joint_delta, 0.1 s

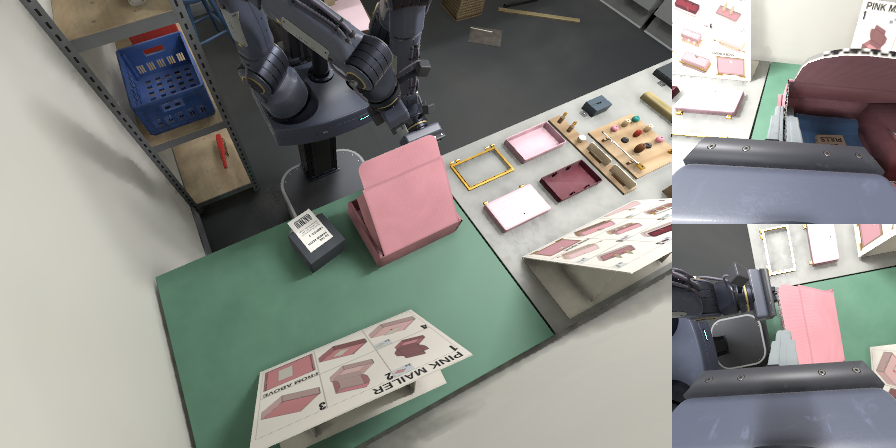R joints -34 23 -8 96 7 56 -62, 438 12 1129, 8 42 -90, 99 -11 3, 0. L joints -42 56 -30 136 21 -68 6, 492 119 969, 94 0 -34, 1 -100 0, 2. Torso joints 563. Base. Camera 886 -354 1754, -42 17 -89, 43 90 -3

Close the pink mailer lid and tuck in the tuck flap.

R531560502435480561437500 L500499500499501503500501 B500500500
